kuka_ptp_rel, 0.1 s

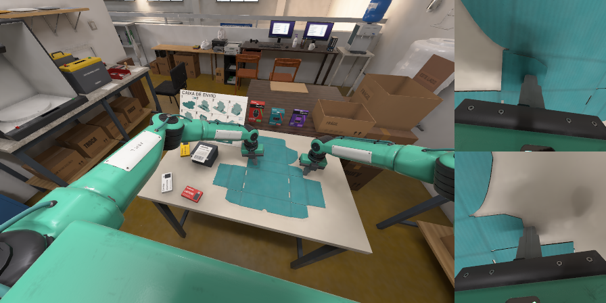R joints 86 31 -122 68 101 -58 35, 692 -275 12, -1 0 -100, 0 -100 0, 0. L joints 79 10 -108 60 103 -55 45, 691 -7 21, 0 -28 -96, 1 -96 28, 0. Torso joints 749. Base. Camera 132 18 681, 67 16 -73, 24 -97 0

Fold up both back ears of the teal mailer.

R: PTP_REL {A1 0.15, A2 0.22, A3 0.23, A4 0.19, A5 0.22, A6 -0.19, A7 -0.13}
R: GRIP(0.1)
